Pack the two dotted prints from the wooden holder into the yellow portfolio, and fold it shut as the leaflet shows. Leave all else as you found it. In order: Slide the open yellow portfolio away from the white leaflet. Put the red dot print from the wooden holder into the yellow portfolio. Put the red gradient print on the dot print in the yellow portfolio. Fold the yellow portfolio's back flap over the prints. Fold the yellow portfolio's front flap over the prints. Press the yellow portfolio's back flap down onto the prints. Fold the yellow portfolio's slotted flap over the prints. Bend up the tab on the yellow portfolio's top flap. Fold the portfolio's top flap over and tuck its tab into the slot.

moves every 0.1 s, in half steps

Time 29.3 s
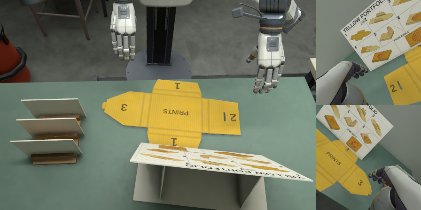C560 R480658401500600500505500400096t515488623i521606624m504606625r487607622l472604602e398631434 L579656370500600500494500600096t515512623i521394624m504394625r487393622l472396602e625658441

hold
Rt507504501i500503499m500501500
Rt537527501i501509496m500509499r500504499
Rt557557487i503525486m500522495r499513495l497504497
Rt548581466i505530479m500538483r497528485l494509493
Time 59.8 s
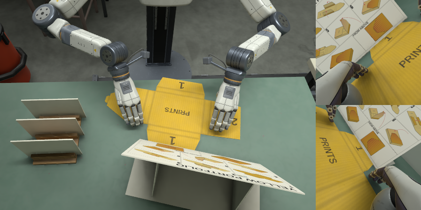C560 R483704363504600492539491408096t517488623i521606624m504607625r488606622l472603603e402668435 L559704359497600491529510595096t515505624i521394624m504394625r487393621l472396602e621677446

Rt497501500 L499520508t505503499
Rt497502500 Lt501503499
Lt503504499
Rt497502500 Lt501503499
Rt496503500 Lt504504499
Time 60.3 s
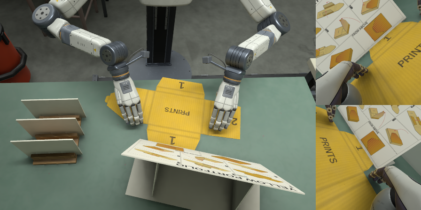C560 R483704363504600492539491408096t517489623i521606624m504607625r488606622l472604603e402668435 L558704360497600491529509595096t515505624i521394624m504394625r487393621l472396602e622677446

Rt496504501 Lt503504499
Lt500504499
Rt496504501 Lt504504499
Lt502504499
Lt500504499
Rt495504500 Lt504505499
hold
Rt495504501 Lt502505498
hold
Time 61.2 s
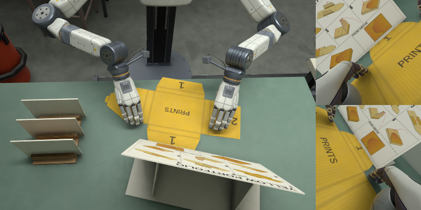C560 R483704363504600492538491408096t516490623i521606624m504607625r488606622l472604603e402668435 L558704360497600491529510595096t515505623i521394624m504394625r487393621l472396602e622677446

Lt504506498
Rt495504500 Lt503506499
Rt494504500 Lt502506499
hold
Rt494505501 Lt503505498
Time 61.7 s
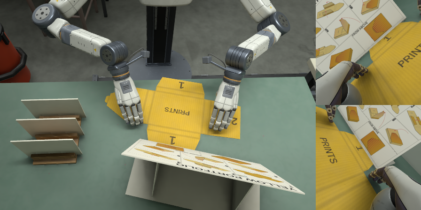C560 R483704363504600492538491408096t516490623i521606624m504607625r488606622l472604603e402668435 L558704360497600491529510595096t515508623i521394624m504394625r487393621l472396602e622677446

Lt502505498
Lt500505498
Rt494504500 Lt502506498
Lt498505498
Lt503505499
Rt494505501 Lt501505499
Rt494504500 Lt503505499
Rt494503500 Lt502505498
Rt495505500 Lt501505498
Rt495505501 Lt497504498
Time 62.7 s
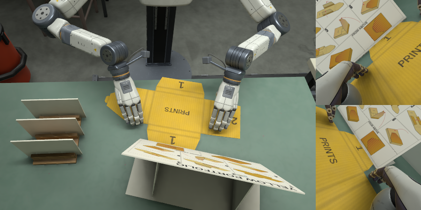C560 R483704363504600492538491408096t515490623i521606624m504607625r488606622l472604603e402668435 L558704360497600491529510595096t516511622i521394624m504394625r487393621l472396602e622678447

Rt494505501 Lt502505498
hold
Rt494504500 Lt501505499
Rt494503499 Lt502504499
hold
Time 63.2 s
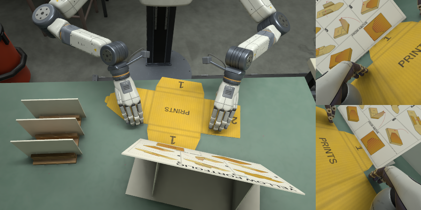C560 R483704363504600492538491408096t515490623i521606624m504607625r488606622l472604603e402668435 L558704360497600491529510595096t517512622i521394624m504394625r487393621l472396602e622678447

Rt493505500
Rt494504500 Lt499502499
Rt495504501 Lt501502499
Rt496504501 Lt500501500
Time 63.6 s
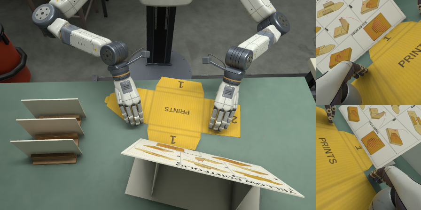C560 R483704363504600492538491408096t515490623i521606624m504607625r488606622l472604603e402668435 L558705360497600491529509595096t517514621i521394624m504394625r487393621l472396602e622678447

Rt497504501 Lt500501500
Lt499500500
Rt498504500 Lt501499500
hold
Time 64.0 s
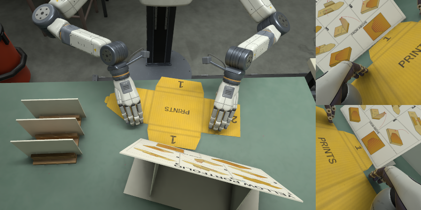C560 R483704363504600492538491408096t515490623i521606624m504607625r488606622l472604603e402668435 L558705360497600491529509595096t517515621i521394624m504394625r487393621l472396602e622678447

Lt499498501
Lt497497501
Lt501497502
Lt501496502
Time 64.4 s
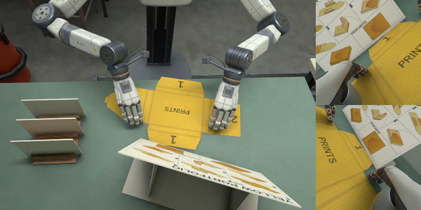C560 R483704363504600492539491408096t516490622i521606624m504607625r488606622l472604603e402668435 L558705360497600491529509595096t517514621i521394624m504394625r487393621l472396602e622678447

hold
Lt501495501
hold
Lt502494502
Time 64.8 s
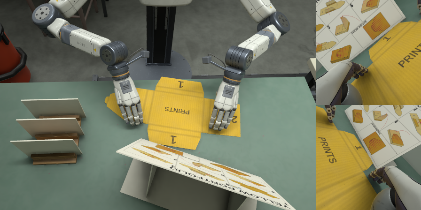C560 R483704363504600492539491408096t515490622i521606624m504607625r488606622l472604603e402668435 L558704360497600491529509595096t517514621i521394624m504394625r487393621l472396602e622678447

Lt499494502
Lt502494502
Lt501494502
Lt499494502
Lt501494502
Lt500494502
Lt502495502
Lt500494502
Lt502495501
Lt501494501
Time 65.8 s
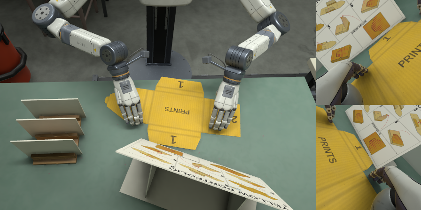C560 R483704363504600492539491408096t515490622i521606624m504607625r488606622l472604603e402668435 L558704360497600491529509595096t518514621i521394624m504394625r487393621l472396602e622678447

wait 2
Lt502495502
Lt499494502
hold
Lt501494502
Lt500494502
hold
Lt501494502
Lt500494502
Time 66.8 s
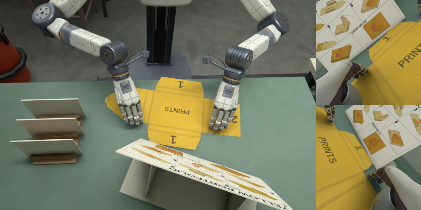C560 R483704363504600492539491408096t515490622i521606624m504607625r488606622l472604603e402668435 L558704360497600491529509595096t518514622i521394624m504394625r487393621l472396602e622678447

Lt502495502
Lt501494502
Lt502495501
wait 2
Lt501494502
Lt502495502
Lt500494502
Lt502494502
Lt502494501
R498514498 Lt501494501
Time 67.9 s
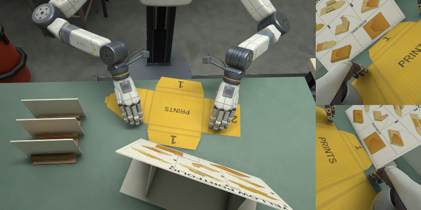C560 R483704363504600492539491408096t515490622i521606624m504607625r488606622l472604603e402668435 L558704360497600491529509595096t518514621i521394624m504394625r487393621l472396602e622678447

R498504498
R500490496t499513503i500490501m500489500r500490500l500491504
R505472492496502500500t500512502m500488500r500488500l501490505 Lt499494502
R517464486494506499500t501508501i500493501m500488500r500490499l500495502 Lt502494503
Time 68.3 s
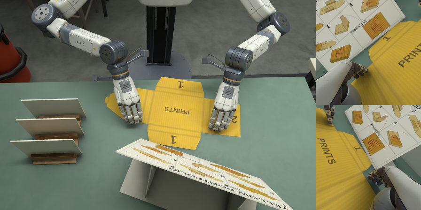C560 R483702363504600491538490408082t514500624i521597625m504597625r488598622l473595607e402667435 L558705360497600492529509595096t517515620i521394624m504394625r487393621l472396602e622678447

R535472475494512499500i500494500m500495500r500497499l500499501 Lt501493502
R550486461494520499500t500501500i500497500m501500500r500497500
R563494446494528497500t500509501i500493501m500499500
R566498442492530497500t500499500i500499500 Lt501494502
